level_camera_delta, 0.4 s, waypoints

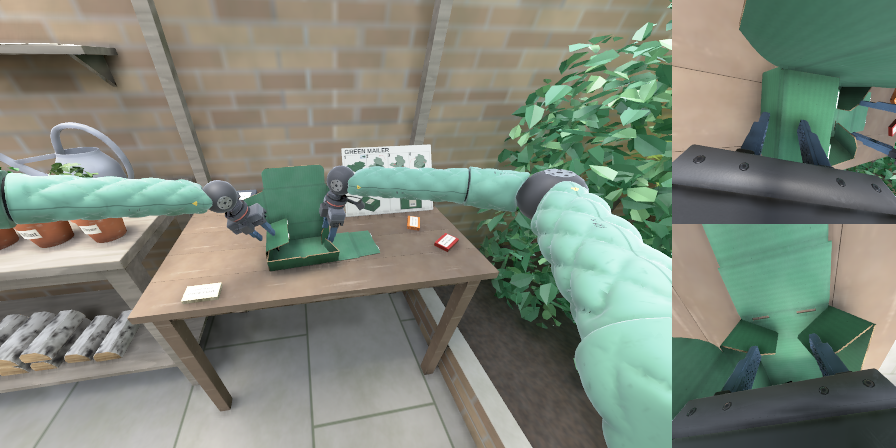R -27 503 674, -21 98 5, 25 10 -96, 68. L -237 484 634, 37 87 33, 91 -41 6, 40. Base. Head -9 34. Camera 1383, 0 57 82, 100 0 0

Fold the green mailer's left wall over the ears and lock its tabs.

R502503496498500499501 L502505497500499504505 B500500501 E500500
